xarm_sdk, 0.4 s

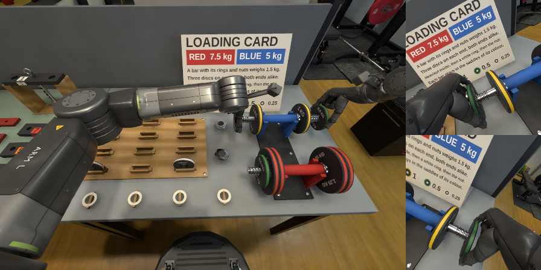R 524 -442 897, -10 25 -96, 100 0 -10, 61, tips 15 -7 124, 15 94 127, 7 45 62, -10 43 56, -22 42 51. L 520 -143 894, 0 -24 -97, -100 0 0, 60, tips 14 4 125, 15 -97 126, 7 -46 62, -10 -43 56, -22 -42 50. Base. Head -2 47. Camera 118 -7 1320, 61 -2 -79, -3 -100 0
right.set_servo_cartesian([524.4, -442.2, 897.2, -174.2, -14.3, 88.6])
right.set_gripper_position(544)
right.move_thumb(15.1, -6.9, 124.0)
right.move_index(14.9, 93.8, 127.0)
right.move_middle(6.6, 45.3, 62.4)
right.move_ring(-10.2, 43.0, 55.8)
right.move_little(-22.3, 42.1, 51.1)
left.set_servo_cartesian([520.1, -142.7, 893.8, 179.9, -13.8, -90.0])
left.set_gripper_position(530)
left.move_thumb(13.9, 3.7, 125.3)
left.move_index(14.6, -96.8, 125.8)
left.move_middle(6.5, -45.5, 62.5)
left.move_ring(-10.0, -43.3, 55.5)
left.move_little(-22.0, -42.1, 50.4)
base.move(0.0, 0.0, 0.0)
head.move(-1.8, 46.9)

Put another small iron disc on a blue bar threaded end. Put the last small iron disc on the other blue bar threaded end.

right.set_servo_cartesian([523.7, -435.4, 899.4, -174.1, -14.4, 88.6])
right.set_gripper_position(410)
right.move_thumb(17.7, 32.6, 124.0)
right.move_index(16.0, 69.5, 128.0)
right.move_middle(6.6, 44.5, 62.9)
right.move_ring(-10.6, 42.5, 55.5)
right.move_little(-22.0, 42.2, 51.1)
left.set_servo_cartesian([519.5, -144.2, 895.5, 179.9, -13.8, -90.0])
left.set_gripper_position(393)
left.move_thumb(15.8, -28.5, 127.3)
left.move_index(15.7, -64.1, 126.1)
left.move_middle(6.6, -45.2, 62.8)
left.move_ring(-10.1, -43.6, 55.4)
left.move_little(-21.6, -42.1, 50.3)
